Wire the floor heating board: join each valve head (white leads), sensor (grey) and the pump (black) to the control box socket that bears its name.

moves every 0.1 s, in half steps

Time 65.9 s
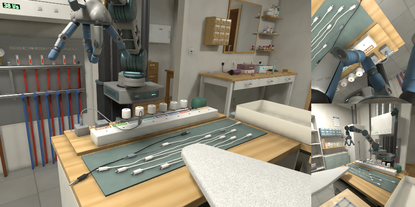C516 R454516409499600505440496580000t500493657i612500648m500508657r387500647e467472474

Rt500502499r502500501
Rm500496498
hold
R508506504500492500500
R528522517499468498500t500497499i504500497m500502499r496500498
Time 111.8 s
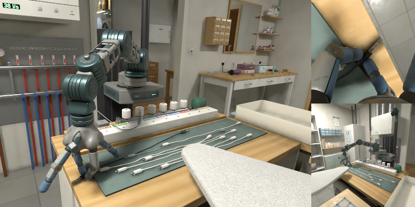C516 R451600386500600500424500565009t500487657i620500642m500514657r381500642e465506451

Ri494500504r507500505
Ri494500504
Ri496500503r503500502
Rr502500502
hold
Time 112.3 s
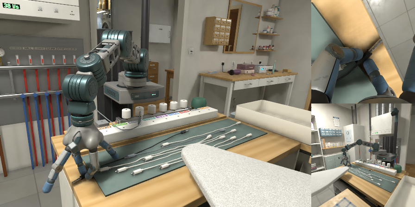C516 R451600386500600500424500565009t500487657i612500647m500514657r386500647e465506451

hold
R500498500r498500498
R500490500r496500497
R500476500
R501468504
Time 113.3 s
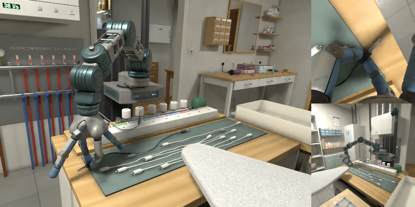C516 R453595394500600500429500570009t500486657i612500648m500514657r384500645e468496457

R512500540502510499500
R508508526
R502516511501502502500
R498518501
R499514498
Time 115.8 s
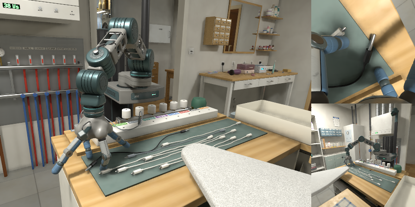C516 R455598401500600501433500574071t500455657i624500638m500545657r376500639e470494459

R501442502
R510414508499490498500
R524406518500476500500
R539416530500460500500
R554436541502444499500
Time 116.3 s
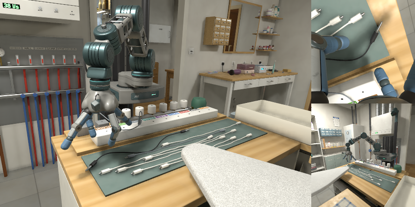C516 R461577405500600499418501558071t500455657i624500638m500545657r376500639e474482468

R562456550503434501500e546458551
R566470552501430502500e548464550
R569478553500430500500e545468549
R567484554502430499500e538470547
R569490553503428501500
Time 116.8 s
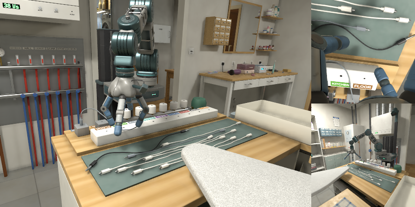C516 R478570419500600499400500497071t500455657i624500638m500545657r376500639e486472481

R569492553503428501500
R570494555502430499500
R568496556502430499500
R567498554500428500500
R569498553501428502500
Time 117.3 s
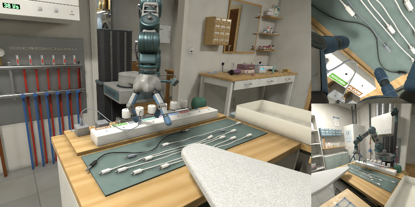C516 R497569433500600499423500436071t500455657i624500638m500545657r376500639e495466493

R569500553501430502500
R567502554502430499500
R567502554502428499500
R567504554502428499500
R569508553500430500500
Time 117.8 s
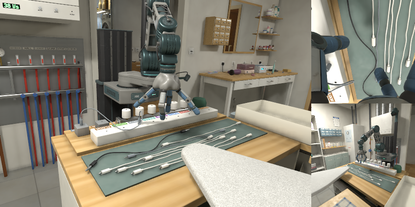C516 R515570447500600500479500402071t500455657i624500638m500545657r376500639e501463504

R569510553500430500500
R566512552501430502500
R568518551502430499500
R566528552502432499500
R562542550500434500500
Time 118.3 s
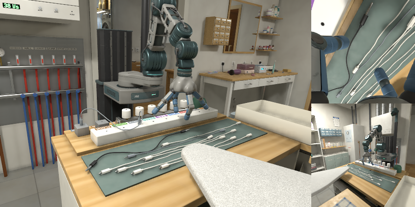C516 R533576461500600500542500409071t500455657i624500638m500545657r376500639e508462509

R552556542500446500500
R536574529500464500500
R519574514500480500500
R506562506
R501540502
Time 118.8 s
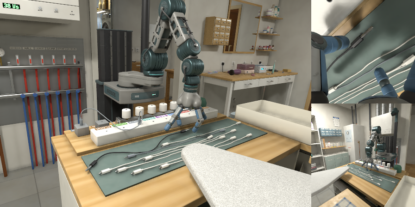C516 R539593467499600500563501422071t500455657i624500638m500545657r376500639e518468502

hold
hold
hold
hold
R500516500
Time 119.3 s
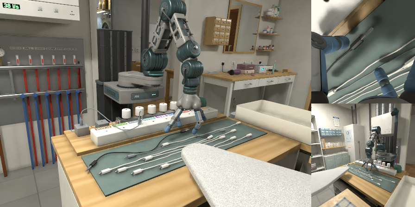C516 R539594466500600500563500422071t500455657i624500638m500545657r376500639e518468500

R500528500
R499524498
R498514501
R502508496499500498500
R508506490t500497501
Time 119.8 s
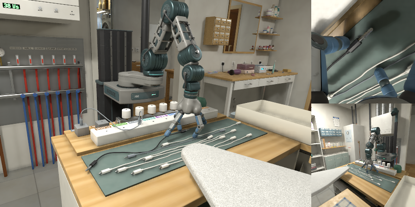C516 R540598465499600501563501422070t500456657i624500638m500545657r376500639e521471497

R512504485
R513500484t500499500
R515500483t500501500
R514500481
R514500481
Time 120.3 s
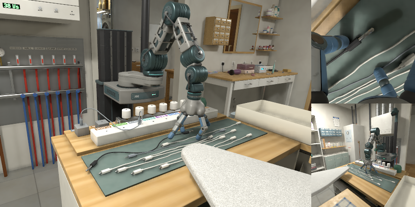C516 R544598461500600500563500422069t500455658i624500638m500543657r376500639e522473495

R513500484
R508500490
R504496495
R497484502
R494474506
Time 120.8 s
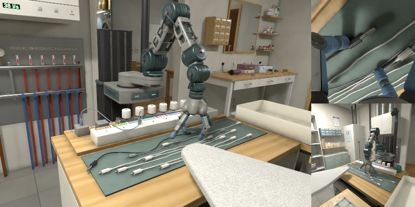C516 R545596460500600500563500422071t500455658i624500638m500544657r376500639e522473495

R496480505
R499492503
hold
hold
hold
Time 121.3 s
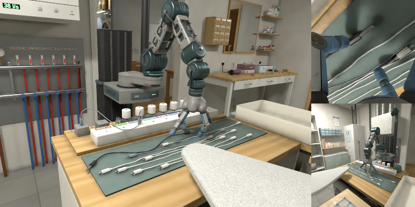C516 R544594460500600500563500422071t500455658i624500638m500544657r376500639e521471496

hold
hold
hold
R483478525500514500500t500507499m500495500
R468462550500528500500t500513499m500489500
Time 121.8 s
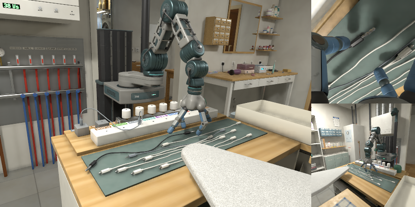C516 R542591463500600500557500418064t500459657i624500638m500542657r376500639e520470499

R468482550500526500500t500513500m500489500
R480516532500518500500t500511500m500489500
R490524514t500511500m500489500
Rt500511500m500489500
Rt500505500m500490500
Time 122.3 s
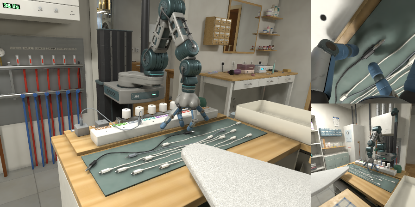C516 R538593470500600500548500412028t500478658i624500638m500525657r376500638e518467503

Rt500504500m500495500
Rt500501500m500499500
Rt500506498i499500501m500493497r501500501
Rt500501500i500500501m500499500r500500499
Rt500504498i499500501m500493497r501500501
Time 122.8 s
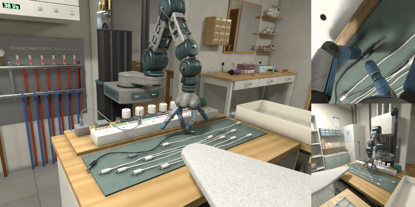C516 R539593470500600500548500412018t500482657i624500638m500519656r377500639e518467503

Rt500508496i495500504m500488494r505500504
Rt500498501i501500500m500501501r499500499
hold
hold
R506514491
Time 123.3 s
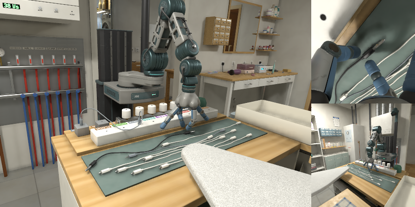C516 R539593469500600500548500412019t500481657i624500638m500518657r376500638e518467503

R511526483
R510530486
R504524495
R498514501
hold
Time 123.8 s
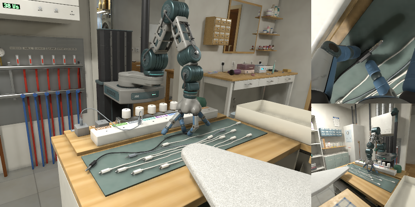C516 R540599467500600500548500412019t500481657i624500638m500519657r376500638e521471498

hold
Rt500504500m500496500
hold
Rt500505500m500496500
Rt500503499i499500501m500498499r501500501
Rt500504498i497500503m500496498r504500504
